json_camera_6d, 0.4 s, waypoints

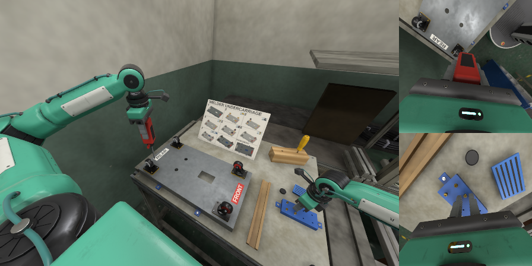R 432 323 581, -5 74 67, 88 -28 38, 18. L -209 -3 536, -1 80 60, -1 60 -80, 42. Base. Camera 644, 0 -80 -60
{"right": {"position": [0.432, 0.323, 0.581], "rotation": [-0.475, -0.603, 0.640, 0.879, -0.285, 0.384], "gripper": 0.018}, "left": {"position": [-0.209, -0.003, 0.536], "rotation": [1.000, 0.015, -0.007, -0.014, 0.604, -0.797], "gripper": 0.042}, "base": [0.000, 0.000, 0.000]}

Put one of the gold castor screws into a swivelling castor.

{"right": {"position": [0.432, 0.323, 0.581], "rotation": [-0.476, -0.601, 0.642, 0.879, -0.291, 0.379], "gripper": 0.000}, "left": {"position": [-0.209, -0.004, 0.535], "rotation": [1.000, 0.015, -0.007, -0.014, 0.604, -0.797], "gripper": 0.032}, "base": [0.000, 0.000, 0.000]}
